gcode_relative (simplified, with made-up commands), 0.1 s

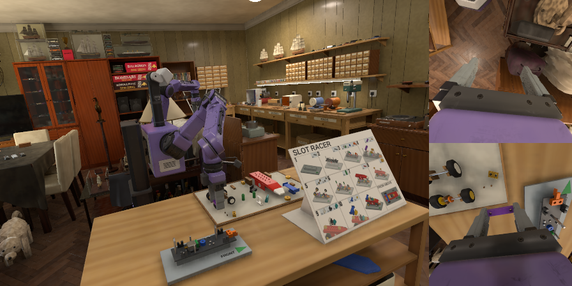R 110 -632 87, 1 1 -100, -4 -100 -1, 53. L 418 404 288, 0 0 -100, 0 100 0, 94. Base. Camera -164 -1340 492, 36 90 -24, 91 -39 -9

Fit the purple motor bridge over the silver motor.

T1 G91 G1 X-18.0 Y-16.8 Z1.4 A0.0 B0.0 C0.0 S47.5
